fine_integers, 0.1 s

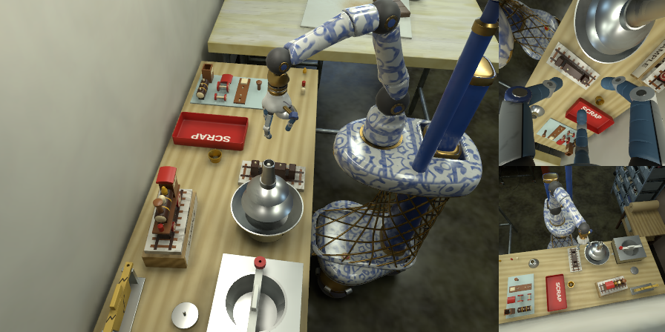R 454 185 334, 0 1 -100, 99 14 0, 67, tips 0 -41 146, 36 21 146, -36 21 146. Base. Camera 400 1153 1212, 10 -66 -74, -99 -14 -1
45374,18519,33354,-20550,-23672,-161,6670,0,-4141,14630,3594,2064,14612,-3572,2052,14630,0,0,0

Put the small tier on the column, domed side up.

45142,12933,30531,-20904,-23451,-70,6709,0,-4164,14634,3618,2068,14613,-3565,2040,14634,-6,-9,-1
